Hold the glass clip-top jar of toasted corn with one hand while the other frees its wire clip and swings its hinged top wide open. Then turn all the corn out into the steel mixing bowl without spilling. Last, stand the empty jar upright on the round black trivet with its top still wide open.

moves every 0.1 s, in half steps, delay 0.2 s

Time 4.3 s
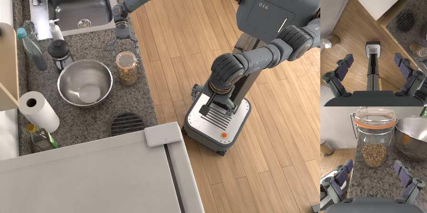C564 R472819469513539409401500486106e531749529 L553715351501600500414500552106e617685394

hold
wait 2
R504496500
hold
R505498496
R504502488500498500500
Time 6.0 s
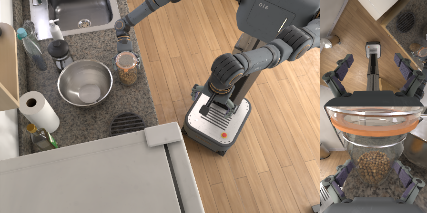C564 R474823451513538409401500486106e532756523 L553715351501600500414500552106e617685394

R506496481
hold
hold
hold
R504496502500500500460
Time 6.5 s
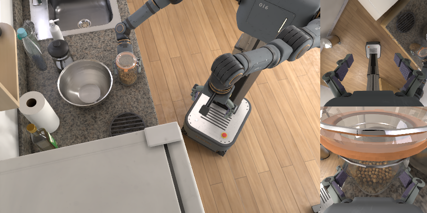C564 R475823447513539409401500486106e532757523 L553715351501600500414500552106e617685394

R504498502500500500460
R504498500500500500460
R504498500500500500460
R504498500500500500490
R504498500500500500490
R504498500500500500490
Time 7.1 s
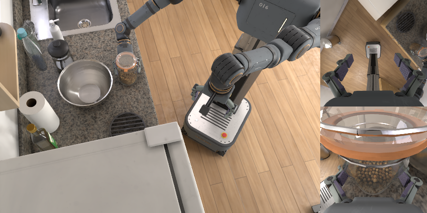C564 R475823448513539409401500486103e532757522 L553715351501600500414500552106e617685394

hold
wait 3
R504492500 L499470481492500514500e504516488
R505486498 L493446462487500527500e507526479
R509474496500498500500 L492444448484500534500e507538470
R517460489500496500500 L495464450487504532496
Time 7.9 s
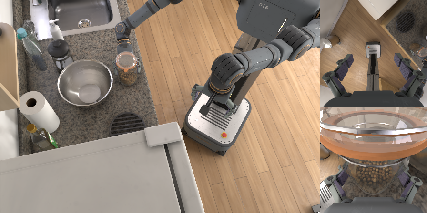C564 R475823448513539409401500486102e532757522 L553715350499600500414500552106e617686394

R539448469500490500500 L500496454490506527500
R566446449500484500500 L504520459495510522494
R593452425500476500500 L505544462497512519500
R611460408500472500500 L506564460499514518497
R621468397500472500500 L508580459500514516500
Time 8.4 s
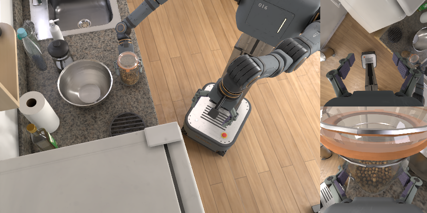C564 R480817442518539410402501481102e531751528 L550710340478597492418486555100e618698387

R624472392497474501500 L512594461499516515496
R622476389497478501500 L518604467500516513500
R619480385495480502500 L523612469498516512497
R615488380497484501500 L529620475498516512500
R611496376497488501500 L536626479495516513496
